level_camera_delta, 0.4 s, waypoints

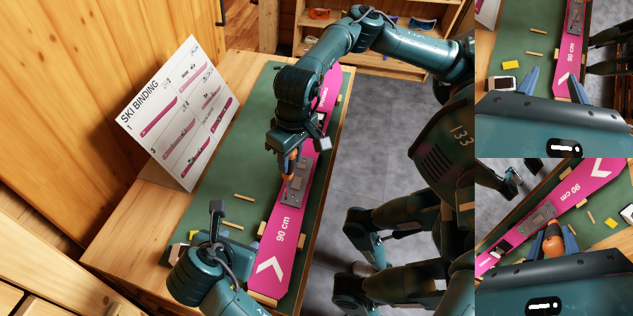R 80 533 418, 1 100 -1, -71 0 -70, 33. L -37 577 250, 24 79 57, 92 0 -39, 56. Base. Camera 745, -5 77 63, 100 7 0

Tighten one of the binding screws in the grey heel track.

R500503500501602499467 L500500500 B500500500
